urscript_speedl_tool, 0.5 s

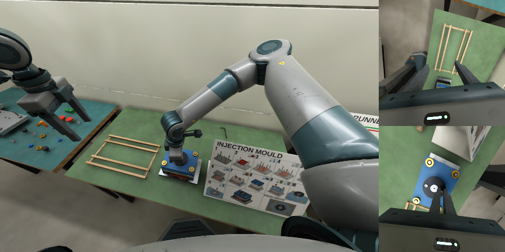R -50 557 276, 0 100 0, 3 0 -100, 9. L -395 349 305, 0 100 0, -14 0 99, 84. Base. Camera 1548, 0 74 67, 100 0 0

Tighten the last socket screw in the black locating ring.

speedl(in_tool([-0.001, 0.000, -0.002, 0.01, -0.01, 2.08]), a=5) # right
rq_move(255) # right
speedl(in_tool([0.000, 0.000, 0.000, 0.00, 0.00, 0.00]), a=5) # left
rq_move(88) # left
set_base([0.000, 0.000, 0.000])
